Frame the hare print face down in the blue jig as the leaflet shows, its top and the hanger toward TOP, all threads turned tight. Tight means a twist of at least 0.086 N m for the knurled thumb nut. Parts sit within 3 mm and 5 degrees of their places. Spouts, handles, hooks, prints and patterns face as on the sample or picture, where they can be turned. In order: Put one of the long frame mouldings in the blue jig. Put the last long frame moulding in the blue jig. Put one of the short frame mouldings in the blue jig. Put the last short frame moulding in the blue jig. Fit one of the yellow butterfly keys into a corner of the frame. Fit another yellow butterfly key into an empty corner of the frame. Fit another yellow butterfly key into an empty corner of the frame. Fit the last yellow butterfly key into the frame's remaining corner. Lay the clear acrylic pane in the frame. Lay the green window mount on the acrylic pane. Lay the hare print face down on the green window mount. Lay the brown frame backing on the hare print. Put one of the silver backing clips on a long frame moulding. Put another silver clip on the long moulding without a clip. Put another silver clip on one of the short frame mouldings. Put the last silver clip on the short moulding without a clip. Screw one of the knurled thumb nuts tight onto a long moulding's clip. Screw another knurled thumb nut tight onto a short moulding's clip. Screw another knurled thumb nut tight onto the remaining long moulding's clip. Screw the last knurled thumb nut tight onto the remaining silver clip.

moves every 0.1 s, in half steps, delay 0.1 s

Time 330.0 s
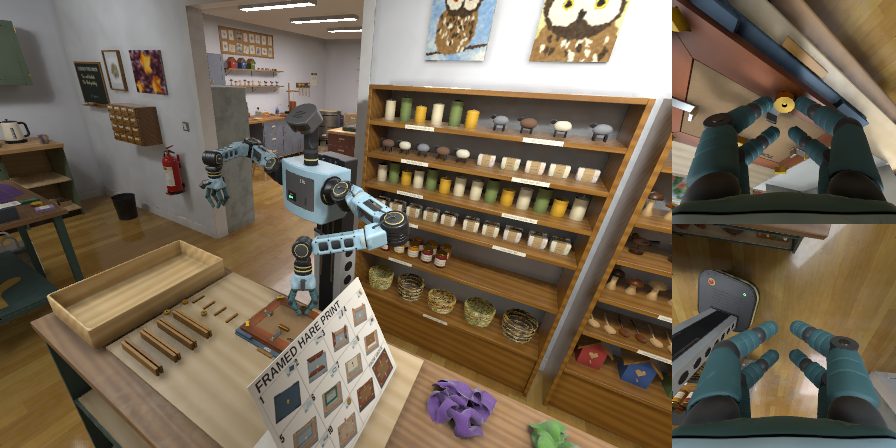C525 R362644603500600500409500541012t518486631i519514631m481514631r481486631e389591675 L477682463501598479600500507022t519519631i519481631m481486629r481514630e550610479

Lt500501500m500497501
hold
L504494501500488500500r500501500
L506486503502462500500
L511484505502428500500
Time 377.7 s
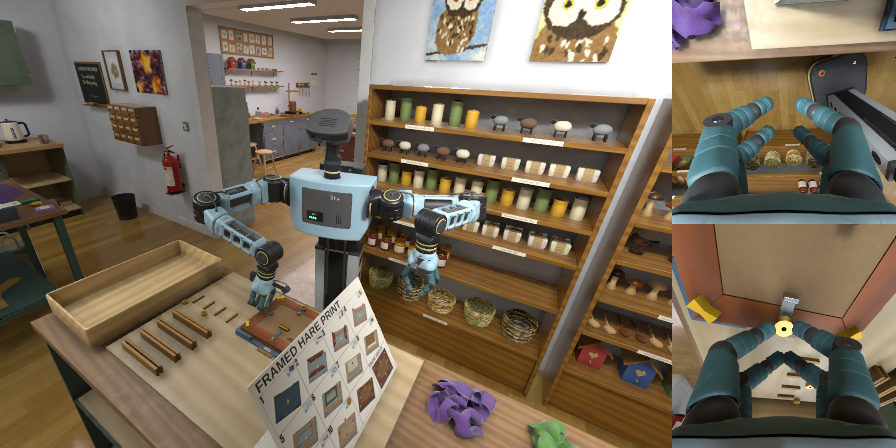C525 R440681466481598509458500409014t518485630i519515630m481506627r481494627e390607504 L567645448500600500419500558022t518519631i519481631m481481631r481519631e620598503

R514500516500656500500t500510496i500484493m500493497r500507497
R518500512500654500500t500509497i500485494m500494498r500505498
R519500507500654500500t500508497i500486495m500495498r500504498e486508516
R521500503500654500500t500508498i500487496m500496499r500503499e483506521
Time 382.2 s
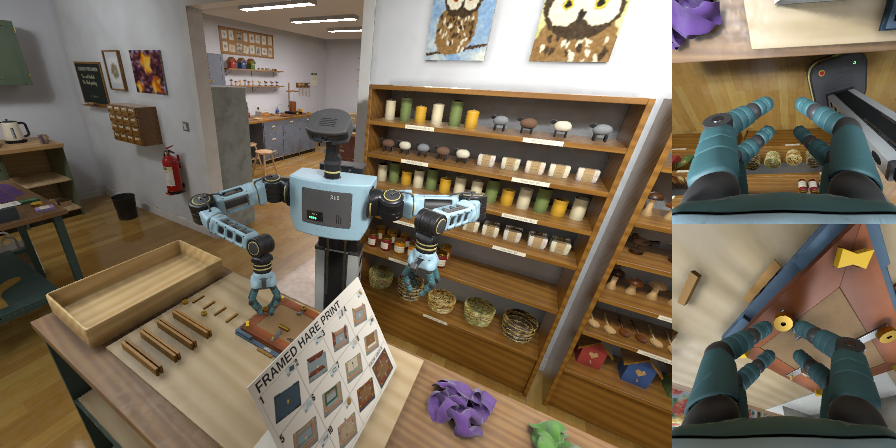C525 R446679460507598481593500536022t519481631i519519631m481518631r481482631e382615516 L567644448500600500419500558022t518519631i519481631m481481631r481519631e620598503

R512500516498344500500
R511498519500344500500
R507498521500344500500
R501498522500344500500
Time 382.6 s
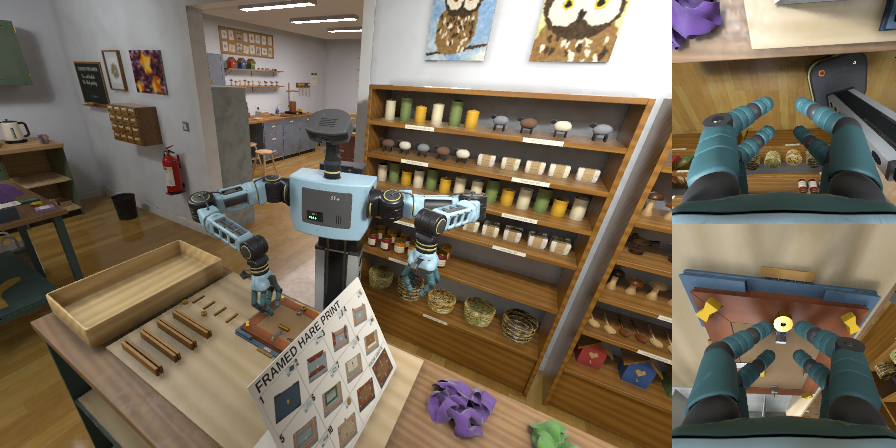C525 R448679463519598494532500595022t519481631i519519631m481518631r481482631e381613516 L567644448500600500419500558022t518519631i519481631m481481631r481519631e620598503

R497500523500344498500
R493500521500344498500
R489500520500346498500e524492467
R486498518500344500500
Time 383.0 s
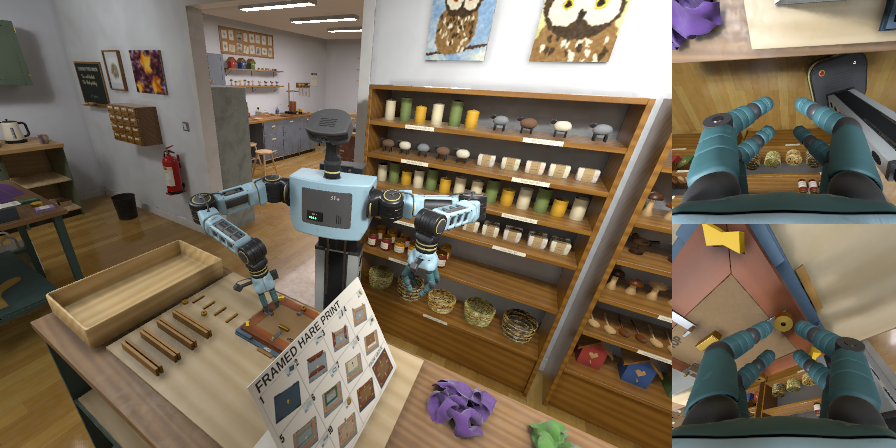C525 R448679466517598511448500585022t519481631i519519631m481518631r481482631e383613513 L567644448500600500419500558022t518519631i519481631m481481631r481519631e620598503

R482498515500344500500
R481500511500344500500
R478500505500346500500
R478498501500346500500
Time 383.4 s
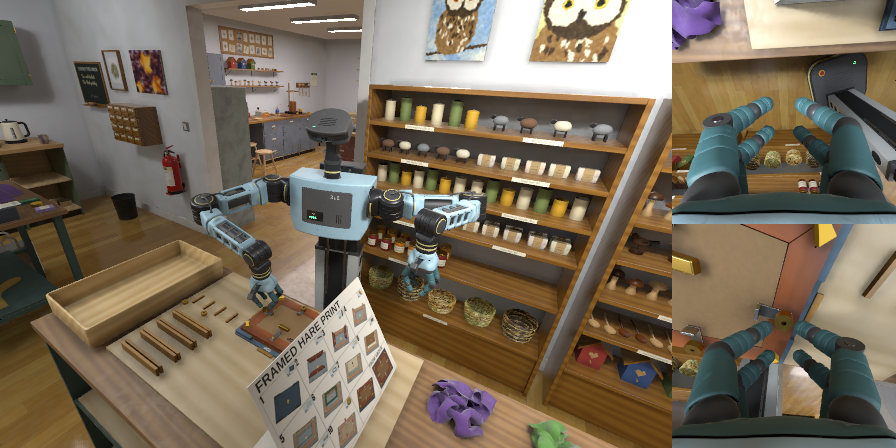C525 R445679469503598521401500514022t519481631i519519631m481518631r481482631e387611508 L567645448500600500419500558022t518519631i519481631m481481631r481519631e620598503

R479498497500344500500
R481498493500344500500e510482486
R484500488500344500500e509480489
R488498484500346500500e501478496
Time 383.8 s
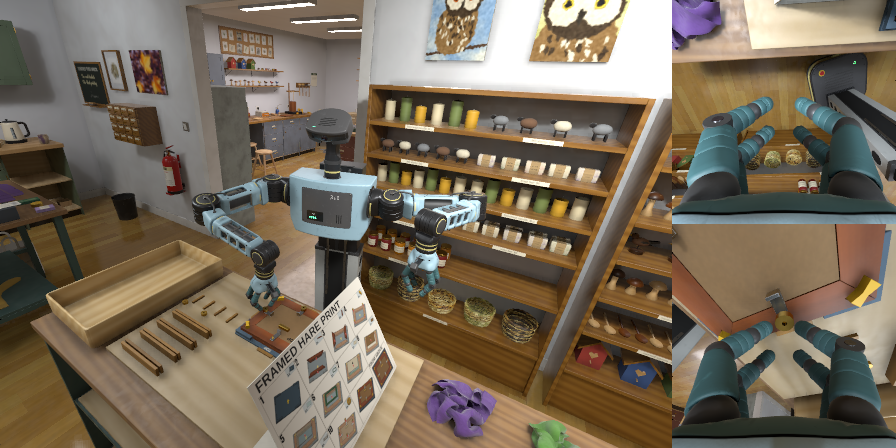C525 R441679467486598515426500433022t519481631i519519631m481518631r481482631e389610505 L567645448500600500419500558022t518519631i519481631m481481631r481519631e620598503

R492500483500344500500e498478500
R496500482500344500500e493480507
R500504482498344500500
R504506483500358500500
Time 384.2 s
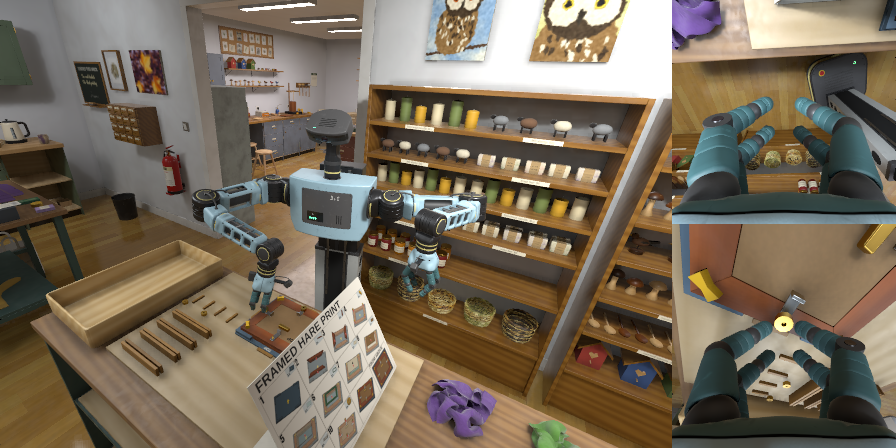C525 R440680464480598499505500400022t519481631i519519631m481518631r481482631e389606505 L567645448500600500419500558022t518519631i519481631m481481631r481519631e620598503

R504508487500378500500
R505506493500412500500
R504504497500450500500
hold
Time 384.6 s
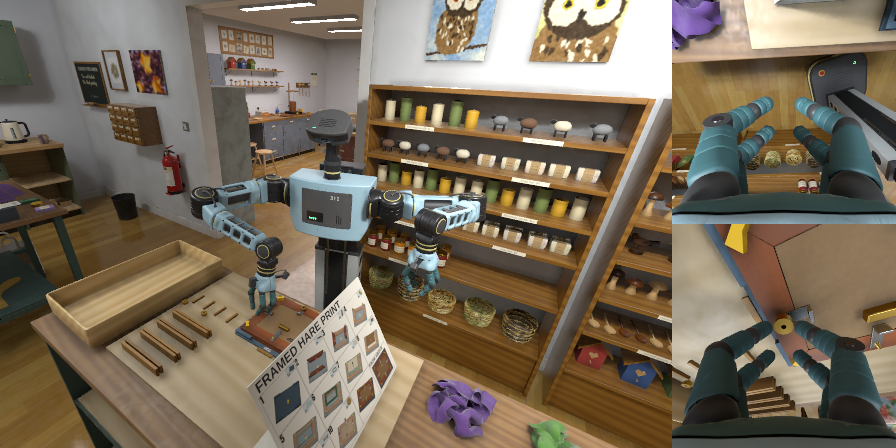C525 R441681461484598487562500421022t519481631i519519631m481518631r481482631e387605507 L567644448500600500419500558022t518519631i519481631m481481631r481519631e620598503

hold
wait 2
R498502502498500500500t500504500i500496500m500496500r500504500
R498504502498504500500
R495504505498526500500t500504500i500496500
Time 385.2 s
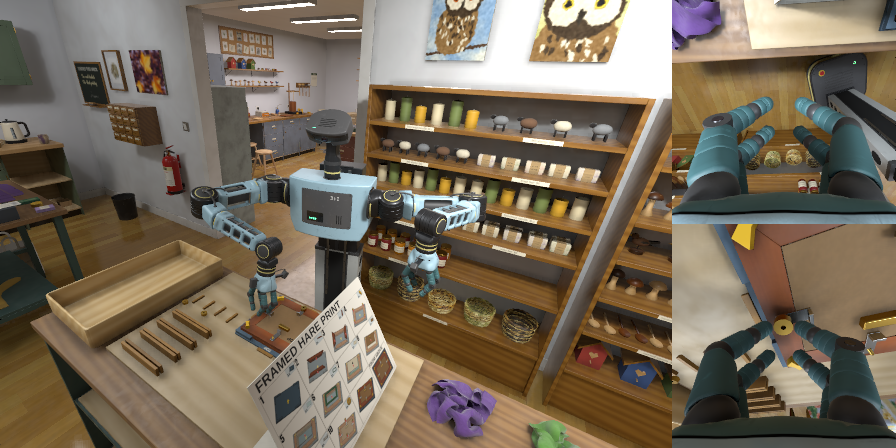C525 R441681461485598486569500427021t519481631i519518631m481518631r481482631e387605507 L567645448500600500419500558022t518519631i519481631m481481631r481519631e620598503

R493502509500556500500t500507497i500488495m500490496r500510496
R492502513500596500500t500514494i500477489m500480490r500521490
R492502517500626500500t500516492i500474486m500478488r500522488
R495500521500646500500t500513494i500478489m500487493r500513493
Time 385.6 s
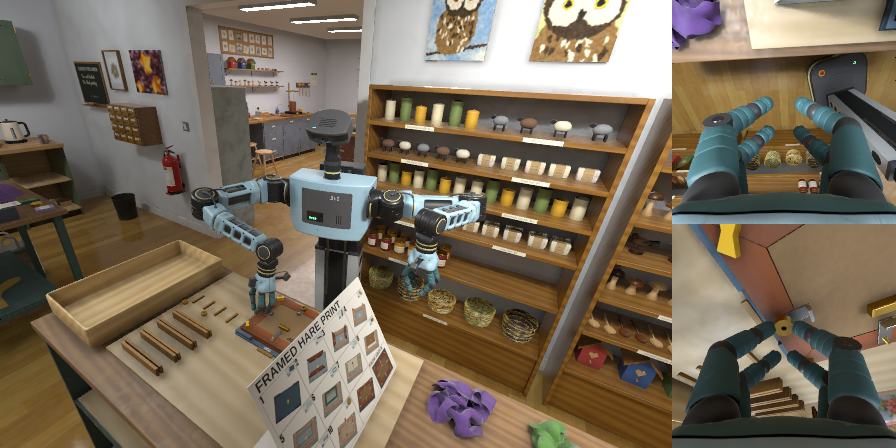C525 R440681462482598490548500413015t519485630i519515630m481507627r481493628e388606506 L567645448500600500418500558022t518519631i519481631m481481631r481519631e620598503

R499500522500652500500t500514495i500478490m500489495r500511495
R503500524500654500500t500513495i500479491e511516490
R509500521500654500500
R513500518500656500500i500479491m500490495r500510495
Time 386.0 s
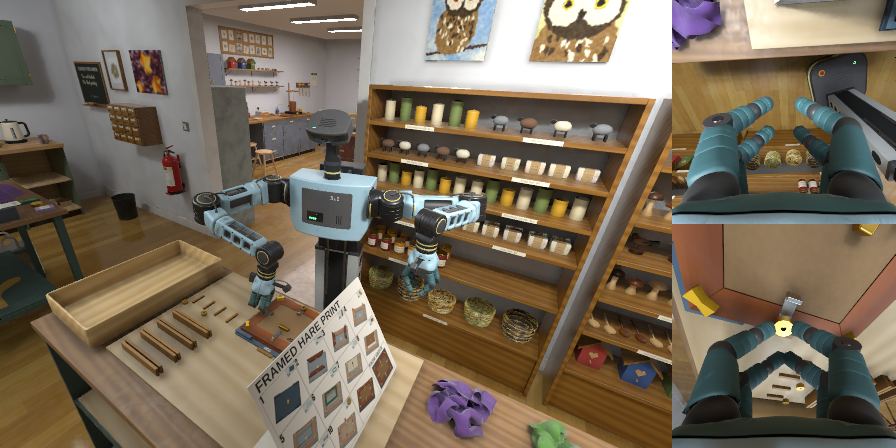C525 R440682465480598507468500405014t518485630i519515630m481506627r481494627e390609504 L567645448500600500419500558022t518519631i519481631m481481631r481519631e620598503

R514500516500656500500t500512496i500480492m500491496r500509496
R518500512500656500500t500511496i500481492
R519500507500656500500m500492496r500508496
R519500504500656500500i500482493m500493497r500507497e485510520
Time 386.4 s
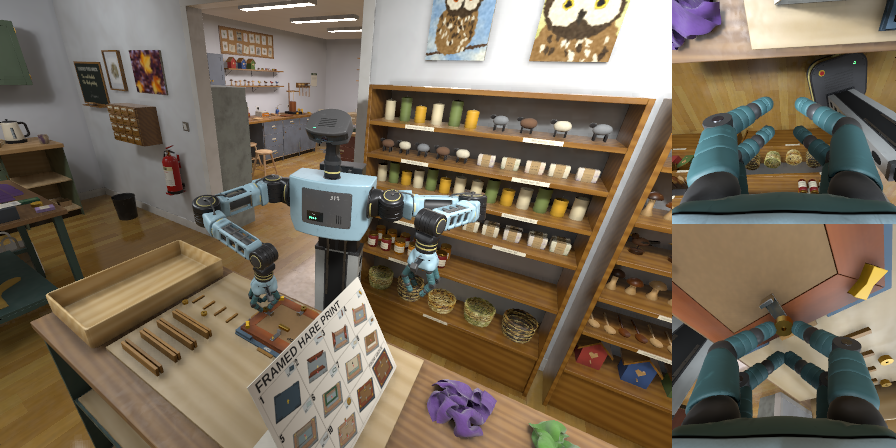C525 R443682468493598519406500465014t518485630i519515631m481506627r481494627e389612505 L567645448500600500419500558022t518519631i519481631m481481631r481519631e620598503

R518500500500654500500t500510497i500483493m500494497r500506497e481508525
R518500496500654500500i500484494e479504527
R517500492500654500500t501509497m500495498
R512500486500656498500i500485494r500505498
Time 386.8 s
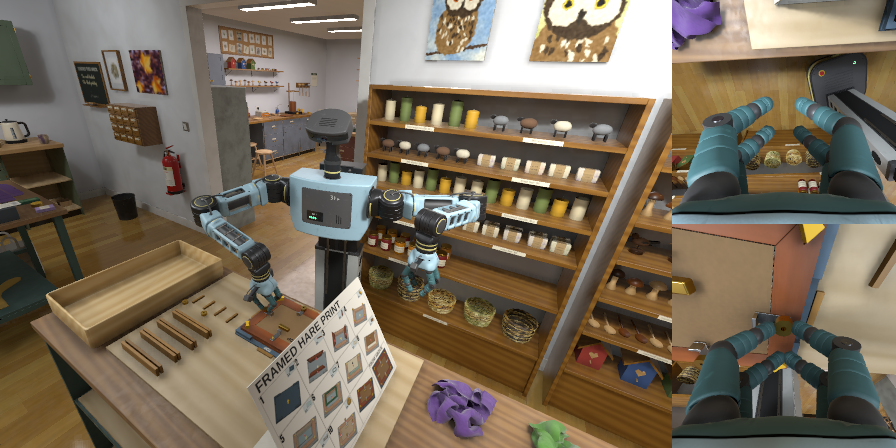C525 R446682468510598518413500549014t518485630i519515631m481506627r481494628e386613509 L567645448500600500419500558022t518519631i519481631m481481631r481519631e620598503

R510500485500656498500t500508497i500486494m500496498r500504498
R504500481500656498500i500487495m500497499r500503499
R500500482500656498500t500507498
R496500482500656498500r500503499e489502520
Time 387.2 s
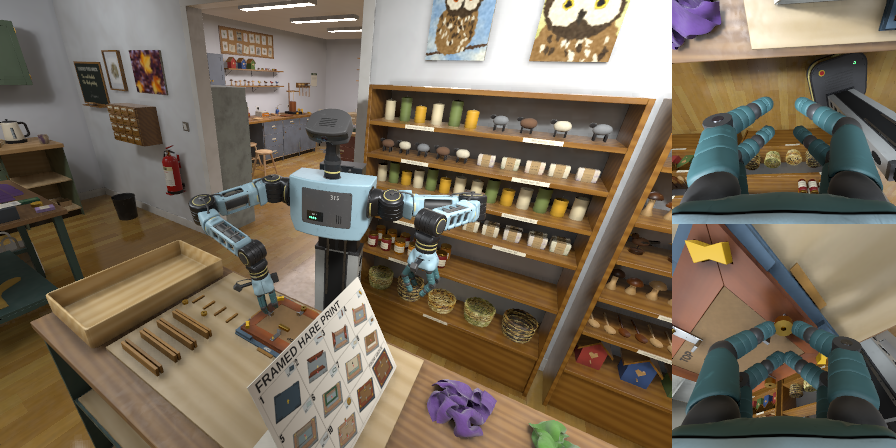C525 R449682465520598504483500598015t518484630i519515631m481506628r481494628e383615515 L567644448500600500419500558022t518519631i519481631m481481631r481519631e620598503

R492500483500656498500i500488496m500497499e493498511
R488500485500656498500m500498499r500502499
R484502488500656498500t500507498i499489496
R483502492500656498500t500506498m500499499r500501499
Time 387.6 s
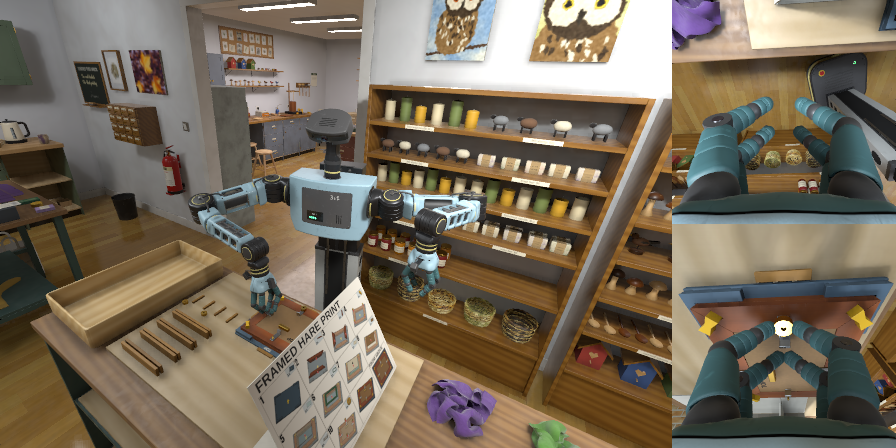C525 R447681461516598486565500576015t518484631i519515631m481507628r481493628e381615517 L567645448500600500418500558022t518519631i519481631m481481631r481519631e620598503

R481502494500652498500i499490496
R482500498500634500500r500501500
R484500502500608500500m500499500e514510482
R490500503500568500500i499489496m500498500r500502499
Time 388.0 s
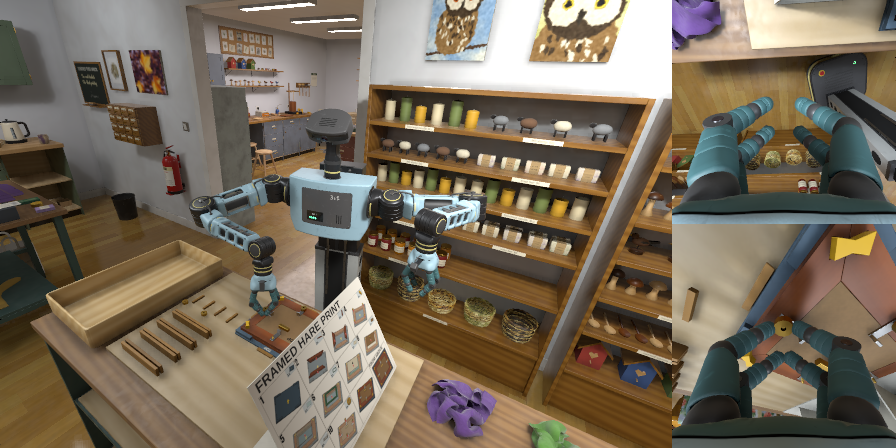C525 R444682460501598479600500502015t518484631i519515631m481507628r481493628e382618516 L567644448500600500419500558022t518519631i519481631m481481631r481519631e620598503

R495500505500536500500t501507498i499488496
Ri499489496m500498499
Ri499489496
hold
